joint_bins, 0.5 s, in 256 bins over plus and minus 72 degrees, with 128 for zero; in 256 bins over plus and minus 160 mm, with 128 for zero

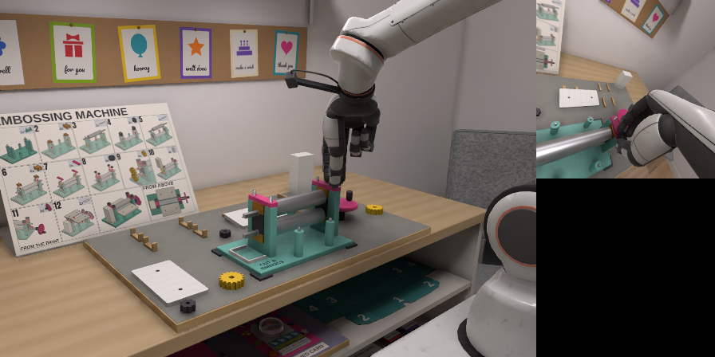R joints -2 -19 134 -53 50 58, 490 -71 158, 3 -1 -100, 71 -70 3, 13, tips 22 51 175, 34 85 177, 8 86 177, -14 61 80, -31 59 72. Torso joints 476. Base. Camera -160 634 415, 75 -61 -27, -63 -78 2

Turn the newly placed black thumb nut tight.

116 160 97 109 200 179 0 127 129 127 127 126 128 128 127 128 128 128 128 128 128 128 128 128 128 128
